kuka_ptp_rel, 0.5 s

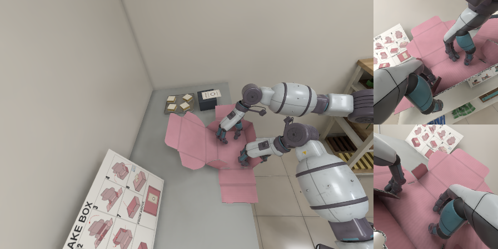R joints 35 22 -20 83 49 -69 -29, 725 -172 822, -3 4 -100, 71 70 0, 37, tips 23 29 152, 30 86 154, 6 85 153. L joints 27 7 -49 103 -17 -92 72, 586 -80 831, 9 -9 -99, -91 -42 -4, 46, tips 21 -25 154, 30 -92 154, 6 -91 155. Torso joints 562. Base. Camera 532 406 1549, 44 -57 -69, -87 -47 -17

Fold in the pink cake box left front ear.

R: PTP_REL {A1 -0.01, A2 -0.02, A3 -0.01, A4 -0.09, A5 0.01, A6 0.03, A7 -0.04}
R: GRIP(35.3)
R: SET_thumb({thumb_x 0.0, thumb_y -1.7, thumb_z 1.0})
R: SET_index({index_x 0.0, index_y 1.1, index_z 0.0})
L: PTP_REL {A1 5.47, A2 -3.45, A3 -0.70, A4 0.55, A5 -0.60, A6 -9.93, A7 -5.41}
L: GRIP(44.9)
L: SET_index({index_x -0.1, index_y 1.2, index_z -0.2})
